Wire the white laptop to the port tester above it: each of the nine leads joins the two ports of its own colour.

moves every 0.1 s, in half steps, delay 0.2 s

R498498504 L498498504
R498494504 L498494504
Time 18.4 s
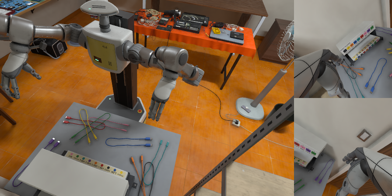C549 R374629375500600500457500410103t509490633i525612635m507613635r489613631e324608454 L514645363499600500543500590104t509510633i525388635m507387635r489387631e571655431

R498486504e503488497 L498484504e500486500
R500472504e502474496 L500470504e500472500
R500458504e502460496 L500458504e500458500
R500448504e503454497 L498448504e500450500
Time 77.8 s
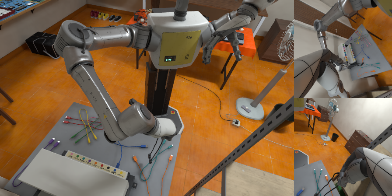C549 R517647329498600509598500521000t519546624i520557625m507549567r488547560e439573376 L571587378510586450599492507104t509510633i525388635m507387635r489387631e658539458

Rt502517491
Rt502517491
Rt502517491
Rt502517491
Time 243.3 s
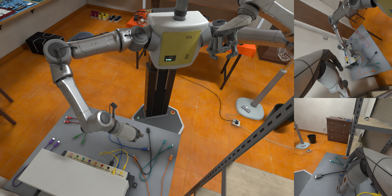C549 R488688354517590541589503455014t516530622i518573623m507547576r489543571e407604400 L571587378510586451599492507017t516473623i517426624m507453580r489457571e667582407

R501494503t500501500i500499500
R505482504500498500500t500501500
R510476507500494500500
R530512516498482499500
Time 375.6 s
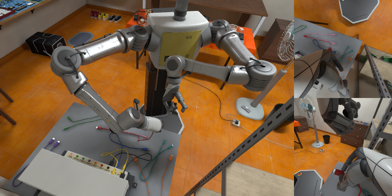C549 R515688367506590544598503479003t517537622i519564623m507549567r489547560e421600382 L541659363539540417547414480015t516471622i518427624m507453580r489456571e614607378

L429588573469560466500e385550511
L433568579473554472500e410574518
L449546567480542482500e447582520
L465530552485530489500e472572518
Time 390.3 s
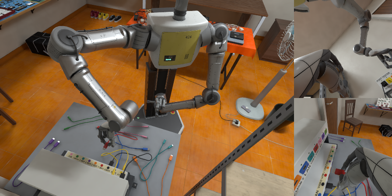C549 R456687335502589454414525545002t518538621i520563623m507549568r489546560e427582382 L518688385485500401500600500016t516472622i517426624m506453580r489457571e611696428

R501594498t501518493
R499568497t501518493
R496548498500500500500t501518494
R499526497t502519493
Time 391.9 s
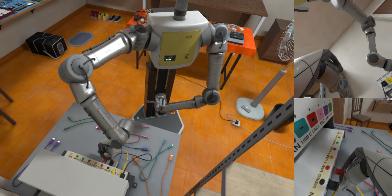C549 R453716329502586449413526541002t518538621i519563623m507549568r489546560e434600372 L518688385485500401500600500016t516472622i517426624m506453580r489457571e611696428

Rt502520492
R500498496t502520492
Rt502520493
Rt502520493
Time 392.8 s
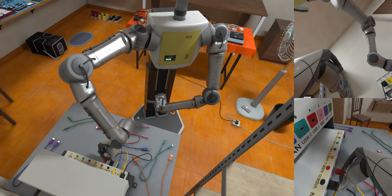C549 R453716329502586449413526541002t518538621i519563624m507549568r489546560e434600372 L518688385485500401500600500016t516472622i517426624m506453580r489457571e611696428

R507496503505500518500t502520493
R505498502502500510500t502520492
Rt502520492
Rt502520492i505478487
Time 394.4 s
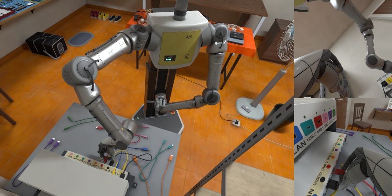C549 R453716329496587451409517537002t518538621i519564624m507549568r489546560e439600369 L518688385485500401500600500016t516472622i517426624m506453580r489457571e611696428

Rt502520492
Rt502520492
R499498497t502520492
R500498496t502520492
R499498493498500499500t502520492
R498500490499500497500t502520492
R498500490498500495500t502520492
R498500490t502520492
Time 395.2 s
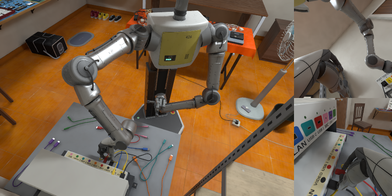C549 R452716329496587451409517537002t518538621i519564624m507549568r489546560e438600369 L518688385485500401500600500016t516472622i517426624m506453580r489457571e611696428

R499500488t502520492
R499500488498502499500t502520492
Rt502520492
Rt502520493
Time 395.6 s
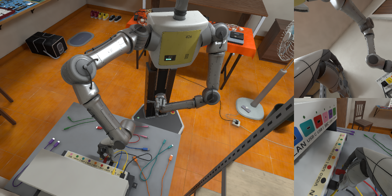C549 R452716329499587451409519537002t518538621i519564624m507549568r489546560e437600370 L518688385485500401500600500016t516472622i517426624m506453580r489457571e611696428

Rt502520493
R502500492501502503500t502520493
R504498495503502508500t502520492
R503500497503504512500t502520492
R504500495505504513500t502520492
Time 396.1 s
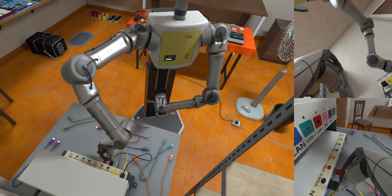C549 R452716329498587451409519538002t518538621i519564624m507549568r489546560e437600369 L518688385485500401500600500016t516472622i517426624m506453580r489457571e611696428

R502502495t502520492
R501502489502502505500t502520492
R499504488t502520492
R498504486t502520492
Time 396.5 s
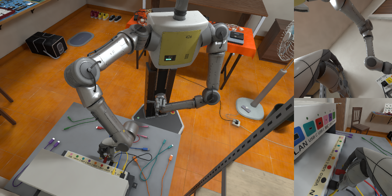C549 R452716329491588453409512540002t518538621i519564624m507549568r489546560e441601367 L518688385485500401500600500016t516472622i517426624m506453580r489457571e611696428

R498504486t502520493
R498504486t502520493
Rt502520493
Rt502520493
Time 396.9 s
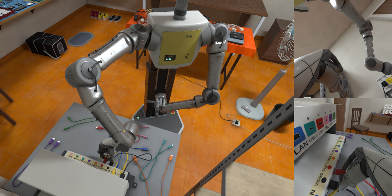C549 R452715329490588454409511540002t518538621i519564624m507549568r489546560e441601367 L519688385485500401500600500016t516472622i517426624m506453580r489457571e611696428

Rt502521492i505477487
R498504490498498499500t503528488i506472481
R500502496498496495500t503528487i507471480
R501502498496496494500t503528487
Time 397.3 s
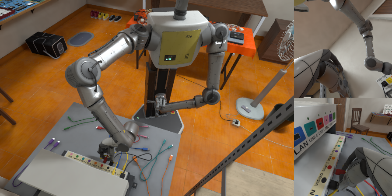C549 R452715329490588453409511540002t518538621i519564624m507549568r489546560e441601367 L519688385485500401500600500016t516472622i517426624m506453580r489457571e611696428

R502502496498498495500t503528487
R501500494499498497500t503528487
R501500489t503528487
R500500487499498502500t503528487
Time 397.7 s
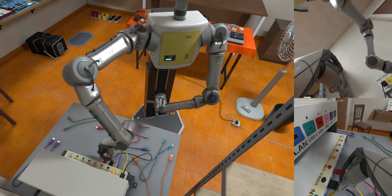C549 R452716329495588452409516537001t518538621i519564623m507549568r489546560e439600368 L518688385485500401500600500016t516472622i517426624m506453580r489457571e611696428

R499500484501498503500t503528487
R498500481499500502500t503528487
R498500481497504497500t503528487
R498500481497502497500t503528487
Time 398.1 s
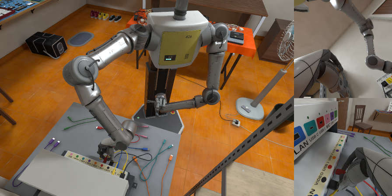C549 R452716328495588453408515536001t518538621i519563623m507549568r489546560e439600368 L519688385485500401500600500016t516472622i517426624m506453580r489457571e611696428

R496500480498498499500t503529487
R500500491t503529487i506472482
R504498500t503529487
R505498502500502500500t503529486
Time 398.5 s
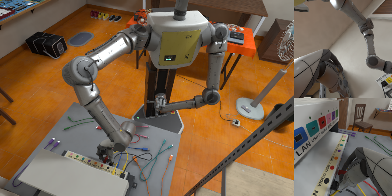C549 R452716326496587452408516536002t518538621i519563623m507549568r489546560e438601369 L518688385485500401500600500016t516472622i517426624m506453580r489457571e611696428

Rt503529486
Rt503529486
Rt503529486
Rt503528486 Li500501500
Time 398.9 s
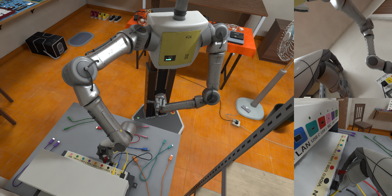C549 R452716327496587452409516537001t518538621i519563623m507549568r489546560e438600369 L518688385485500401500600500016t516472622i517426624m506453580r489457571e611696428

R506496507t503526488i506474484 Lt500499500
R509492515t503524490i505476486
R509480519t502523490i505477487
R508468521t502522490i505478487
R505454518t502521491e497468507
R504444511t502521491i504478488e492462512
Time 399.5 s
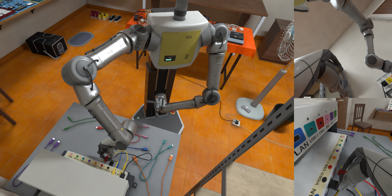C549 R453714329496587452409516537002t518538622i519563623m507549568r489546560e438599369 L518688385485500401500600500015t516471622i517427624m506453580r489457571e611696428

R503428503t502521491i504479488
R502408501t502521491
R506394505501508503500t502520492
R517392512501518503500t502520492i503479488
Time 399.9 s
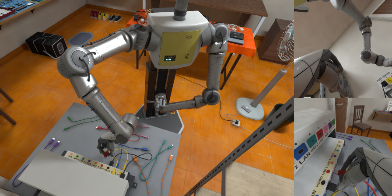C549 R454703331496587451409516537002t518538622i520563623m507549568r489546560e435591372 L518688385485500401500600500015t516471622i517427624m506453580r489457571e611696428

R534418518501538503500t502520492e520466496
R548456524501560503500t502520491e548494467
R558486527503574503500t502520491e562518451
R560502527504578502500t502520492e557534453
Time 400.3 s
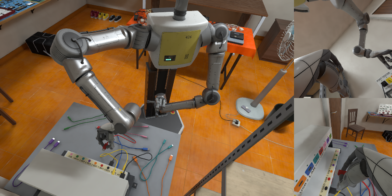C549 R456683333489587453414516549002t518538622i519563623m507549568r489546560e433581377 L518688385485500401500600500015t516471622i517427624m506453580r489457571e611696428

R559506529502580501500t502520492e546534462 L495508496508498493500
R556508532502580501500t501520492 L486522487518496484500
R556506532503580499500t501520492 L474542479533494471500e492506507
R555506529504578500500t501520492 L465562471545496459500e489506510
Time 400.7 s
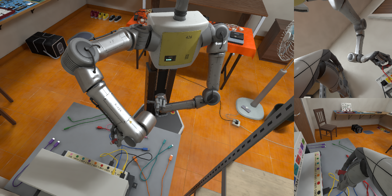C549 R467682339466588467451514586002t518538622i519563623m507549568r489546560e444585369 L518689384485502401502600502015t516471622i517427624m506453580r489457571e611696428

R556508528503578499500t501520492 L456584476556504451500e491506511
R556508528503578499500t501520492 L448598485564514448500e491506509
R553508529502580496500t501520492 L439600507565530450500e496500498
R550506530502580496500t501520492 L430590527562546460500e502490481
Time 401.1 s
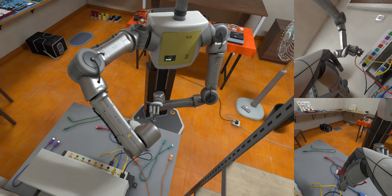C549 R477683345453588491503511599002t518538622i519563623m507549568r489546560e447591365 L511703378493534406527591531015t516471622i517427624m506453580r489457571e609697431

R550508530502580496500t501520492 L429566544551556475500e510478463
R550508530502578496500t501520491 L429538553539562492500e515470452
R550508530502580496500t501520491 L436508554524562511500e522468453
R548508531502580496500t501520492 L443480548511556529500t499503501e527476466
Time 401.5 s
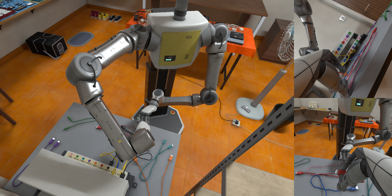C549 R488685352457589518555510583002t518538622i519563623m507549568r489546560e443596366 L497722383485571431562561549013t517469621i517427624m506453580r489457571e608696428

R547506532500580496500t501520492 L461444533494544546500t499503501e533492491
R546506534500580496500t501520492 L485416518481530555500t500501500e537496501
R548504535498580495500t501520492 L522404499470510561500e538492498
R548506535498580495500t501520492 L553398480464492565500
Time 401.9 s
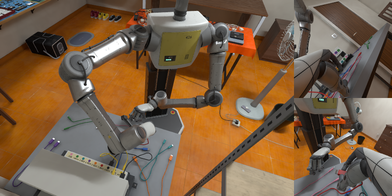C549 R498686358474589538591508541002t518538622i519563623m507549568r489546560e433598373 L484719393451570448567568529015t516472622i517427624m506453580r489457571e613692422

R546506534498578495500t500520492 L583404468463474562500
R544506533498576495500t500520492 L605416462465460557500
R535506529498562495500t500520491 L614438467472452547500
R525502522499544497500t500520491 L611460474479452537500
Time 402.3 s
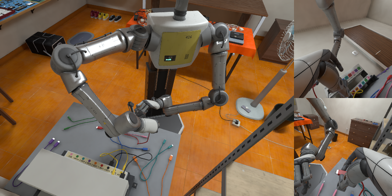C549 R509687365500590544599506488002t518538622i519563623m507549568r489546560e422597382 L492698389432532434532594512015t516472622i517427624m506453580r489457571e620691423

R516502514499526497500t500520492 L592476481486458526500
Rt500520492 L572488487490466517500
Rt500520492 L543494493493480510500
Rt500520492 L520496500496490505500
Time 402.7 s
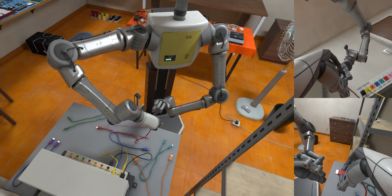C549 R515688369516590541590504456002t518538622i519563623m507549568r489546560e418596387 L514687382452504412505600503015t516472622i517427624m506453580r489457571e625696433

R501498503t500520492
Rt500520492
Rt500520491
Rt500520491 L494504484491500500500
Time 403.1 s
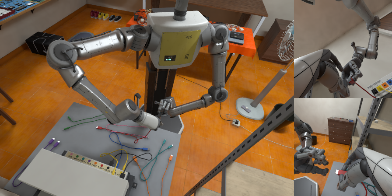C549 R515688369517590540589503455002t518538622i519563623m507549568r489546560e417596387 L520686381460500408500600500015t516472622i517427624m506453580r489457571e626697436

Rt500520492 L484512462479500502500
Rt500520492 L481510454479500502500
Rt500520492 L485502465
Rt499520491 L490496478
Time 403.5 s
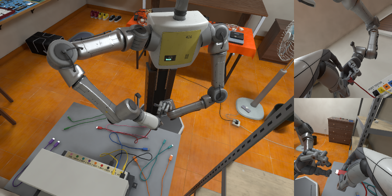C549 R515688370517590540589503455002t518538622i519563623m507549568r489546560e417596387 L519687377460494408500600493015t516472622i517427624m506453580r489457571e622696433

Rt499520491 L495496487
Rt499520492 L499498493
Rt499520492
Rt499520492
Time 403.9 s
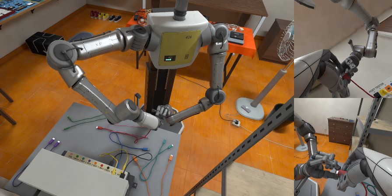C549 R515688369517590540589503455002t518537622i519563623m507549568r489546560e417596387 L516688371460490409499599489015t516472622i517427624m506453580r489457571e618695429

Rt499520491
Rt499520491 Li500501500
Rt499520492 L501498503t501496500i501504500
Rt499520492 L500498500t501495500i501505500
Rt499520492 Li501505500
